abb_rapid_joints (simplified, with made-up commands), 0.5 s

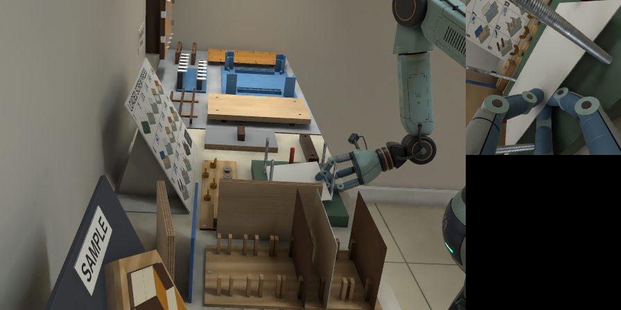R joints 57 63 131 118 77 -15, 371 -218 42, 91 14 -40, -39 -7 -92, 0, tips 0 -8 146, 5 4 146, -5 4 146. Torso joints 321. Base. Camera 473 1139 671, 9 -91 -40, -99 -12 7
MoveAbsJ [57.1,63.0,131.3,118.1,76.8,-14.8], v10, fine, tool0;
g_MoveTo 0.0;
Set_thumb [0.0,-7.6,145.8];
Set_index [5.3,4.2,145.8];
Set_middle [-5.4,3.8,146.4];
Set_torso [321.2];
Set_base [0.0,0.0,0.0];

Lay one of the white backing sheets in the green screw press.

MoveAbsJ [58.6,62.8,131.8,116.7,76.8,-15.1], v20, fine, tool0;
Set_thumb [0.0,-10.6,145.3];
Set_index [8.4,4.7,144.9];
Set_middle [-7.4,4.4,144.5];
